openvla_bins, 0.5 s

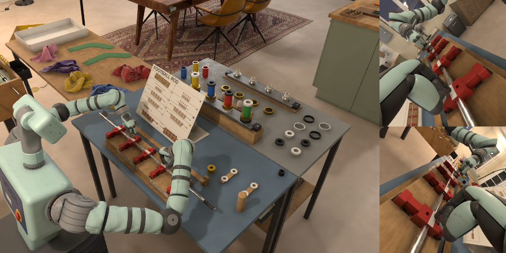R -114 162 1403, -10 70 71, -68 -57 47, 0, tips 18 37 67, 15 41 105, 5 37 62. L -285 47 1540, 9 83 55, -68 -35 65, 0, tips 18 -37 68, 14 -40 105, 5 -37 63. Base. Camera 1089, 0 -77 -64

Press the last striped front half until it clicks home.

127 125 125 128 128 128 0 128 128 128 128 127 128 128 128 128 127 125 124 128 128 128 0 128 128 128 129 130 128 128 128 128 128 128 128
